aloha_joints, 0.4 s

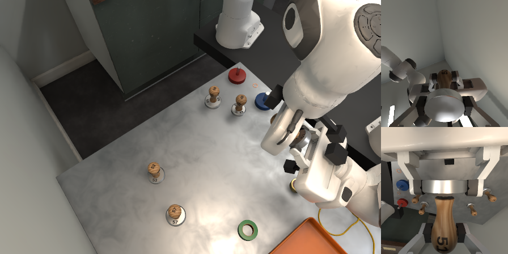R joints 27 16 25 96 -15 76 -47, 483 88 283, 3 -17 -98, 97 23 0, 33. L joints -1 8 2 152 112 110 -168, 470 144 254, 20 -88 44, 95 28 11, 50. Camera 823 163 796, -33 -34 -88, -71 70 0
[-0.015, 0.146, 0.032, 2.661, 1.948, 1.917, -2.925, 0.63, 0.474, 0.286, 0.432, 1.670, -0.260, 1.331, -0.824, 0.42]

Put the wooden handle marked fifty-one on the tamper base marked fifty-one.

[-0.001, 0.142, 0.023, 2.663, 1.955, 1.915, -3.498, 0.50, 0.468, 0.275, 0.432, 1.679, -0.254, 1.331, -0.829, 0.00]
